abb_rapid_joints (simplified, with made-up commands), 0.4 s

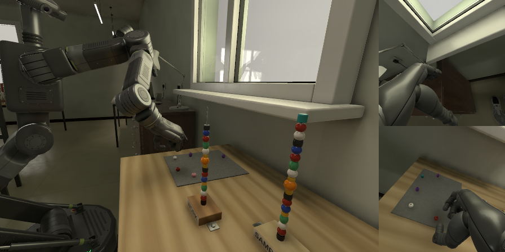R joints 114 23 116 110 -62 -79 -107, 317 -562 88, 15 27 -95, 88 -47 0, 17, tips 17 24 106, 17 70 107, 6 43 74, -10 40 66, -22 39 60. L joints 116 3 -80 82 73 -96 77, 497 -86 363, 0 0 -100, -100 0 0, 96, tips 15 12 123, 21 -106 124, 4 -106 125, -13 -107 122, -28 -104 102. Torso joints 244. Camera -2 -1010 315, 65 72 -25, 74 -67 2
T_ROB_R: MoveAbsJ [113.5,22.6,115.6,110.0,-62.0,-79.4,-106.7], v10, fine, tool0;
T_ROB_R: g_MoveTo 17.4;
T_ROB_R: Set_thumb [16.7,24.2,106.1];
T_ROB_R: Set_index [16.9,69.8,107.4];
T_ROB_R: Set_middle [6.3,43.4,74.1];
T_ROB_R: Set_ring [-9.9,40.4,66.0];
T_ROB_R: Set_little [-21.5,39.1,59.5];
T_ROB_L: MoveAbsJ [116.3,3.0,-80.2,82.2,73.3,-96.5,76.9], v10, fine, tool0;
T_ROB_L: g_MoveTo 96.0;
T_ROB_L: Set_thumb [15.1,12.0,123.1];
T_ROB_L: Set_index [21.1,-105.7,124.2];
T_ROB_L: Set_middle [4.0,-106.2,125.3];
T_ROB_L: Set_ring [-12.5,-106.9,121.6];
T_ROB_L: Set_little [-28.1,-104.4,102.2];
Set_torso [244.2];

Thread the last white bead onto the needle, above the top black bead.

T_ROB_R: MoveAbsJ [111.0,12.7,126.5,113.5,-52.4,-72.3,-107.9], v300, fine, tool0;
T_ROB_R: g_MoveTo 17.8;
T_ROB_R: Set_thumb [16.7,23.6,106.6];
T_ROB_R: Set_index [16.7,69.9,107.3];
T_ROB_R: Set_middle [6.4,43.4,74.0];
T_ROB_R: Set_ring [-9.9,40.2,65.4];
T_ROB_R: Set_little [-21.3,39.1,59.5];
T_ROB_L: MoveAbsJ [116.5,2.9,-80.1,82.2,73.4,-96.6,77.0], v10, fine, tool0;
Set_torso [242.8];
